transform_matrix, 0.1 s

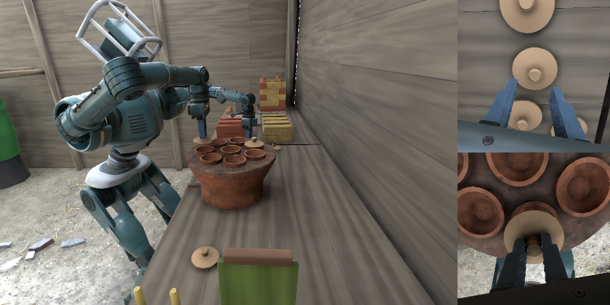R 333 48 248, 0 0 -100, 34 -94 0, 19. L 351 472 91, 1 0 -100, -8 100 -1, 40. Base. Camera 800 -687 527, -41 83 -38, 90 43 -5
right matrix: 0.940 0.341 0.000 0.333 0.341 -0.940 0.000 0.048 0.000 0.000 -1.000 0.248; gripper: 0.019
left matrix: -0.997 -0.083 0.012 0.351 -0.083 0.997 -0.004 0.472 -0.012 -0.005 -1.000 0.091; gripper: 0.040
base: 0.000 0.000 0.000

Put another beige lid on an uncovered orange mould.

right matrix: 0.940 0.341 0.000 0.334 0.341 -0.940 0.000 0.047 0.000 0.000 -1.000 0.242; gripper: 0.000
left matrix: -0.997 -0.082 0.012 0.351 -0.082 0.997 -0.004 0.472 -0.012 -0.005 -1.000 0.081
